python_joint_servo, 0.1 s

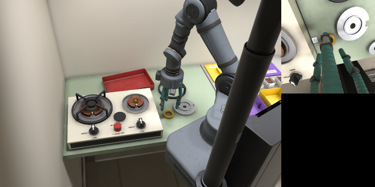R joints 53 -67 33 135 -4 13 3, 416 -61 77, 1 0 -100, 13 -99 0, 68. Torso joints 795. Base. Camera -287 565 987, 62 -41 -67, -54 -84 1
arm.servo_j([0.922, -1.165, 0.581, 2.359, -0.062, 0.225, 0.061])
arm.gripper.move(0.068)
torso.move(0.795)
base.move(0.000, 0.000, 0.000)

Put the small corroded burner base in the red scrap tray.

arm.servo_j([0.840, -1.125, 0.503, 2.296, -0.100, 0.394, 0.052])
arm.gripper.move(0.086)
